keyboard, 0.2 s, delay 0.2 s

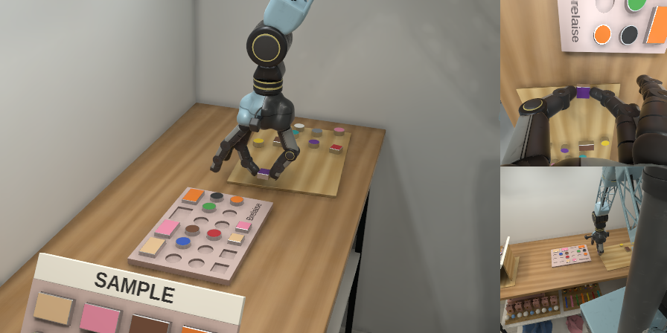R 48 639 1244, 0 100 0, -94 0 33, 22, tips 0 -24 176, 30 100 173, 0 21 178, -30 100 173. Camera 694, 1 46 89, 100 -3 0

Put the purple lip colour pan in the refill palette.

> a14 s52 x15
